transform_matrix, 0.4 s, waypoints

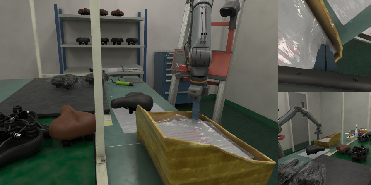R 607 250 81, -11 -2 -99, -98 -14 11, 2. Camera 1402 536 423, -77 -58 -27, -61 79 1
matrix: 0.139 -0.984 -0.109 0.607 -0.990 -0.137 -0.022 0.250 0.007 0.111 -0.994 0.081; gripper: 0.002

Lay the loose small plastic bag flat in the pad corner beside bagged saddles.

matrix: 0.139 -0.984 -0.110 0.605 -0.990 -0.137 -0.022 0.250 0.007 0.112 -0.994 0.086; gripper: 0.000
